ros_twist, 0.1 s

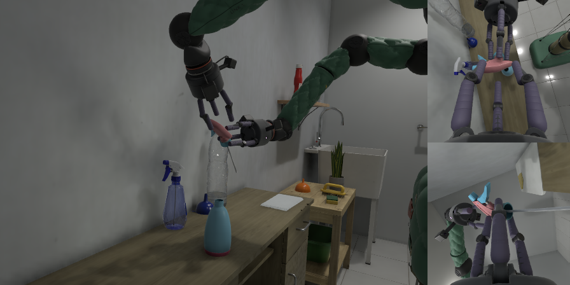R 633 131 325, 30 95 -7, 21 -13 -97, 37. L 635 182 377, 0 -64 -77, -99 -13 11, 54. Camera 219 910 395, 51 -86 -10, -86 -51 4

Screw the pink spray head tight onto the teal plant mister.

right_twist: {linear: {x: 0.000, y: 0.000, z: 0.000}, angular: {x: 0.00, y: 0.00, z: 0.00}}
right_gripper: {position: 0.018}
left_twist: {linear: {x: -0.003, y: -0.051, z: -0.068}, angular: {x: 0.00, y: 0.00, z: 0.00}}
left_gripper: {position: 0.054}
